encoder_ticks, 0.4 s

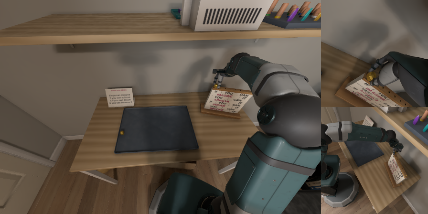R joints -10 23 81 39 0, 683 123 1009, 0 0 -100, 99 17 0, 5, tips 2 33 125, 25 60 126, 6 45 72. Torso joints 487. Base. Head 26 49. Camera 11 207 1437, 60 28 -75, 43 -90 0
1937,2311,2972,2486,2049,5,2,33,125,25,60,126,6,45,72,487,0,0,2048,2338,2601

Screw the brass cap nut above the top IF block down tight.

1937,2311,2972,2486,2049,0,17,37,123,17,55,124,6,45,71,487,0,0,2048,2339,2601
